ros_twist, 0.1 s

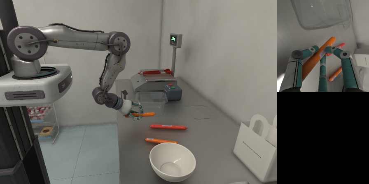R 442 114 61, 78 23 -59, 49 -80 34, 18, tips 0 -18 122, 11 7 121, -14 8 122. Camera 331 -597 471, 13 92 -37, 99 -14 0

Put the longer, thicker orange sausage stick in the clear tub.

twist: {linear: {x: 0.057, y: 0.093, z: 0.187}, angular: {x: 0.13, y: 0.05, z: 0.13}}
gripper: {position: 0.002}
thumb: {thumb_x: 0.000, thumb_y: 0.017, thumb_z: 0.002}
index: {index_x: -0.020, index_y: -0.010, index_z: -0.010}
middle: {middle_x: 0.023, middle_y: -0.011, middle_z: -0.010}
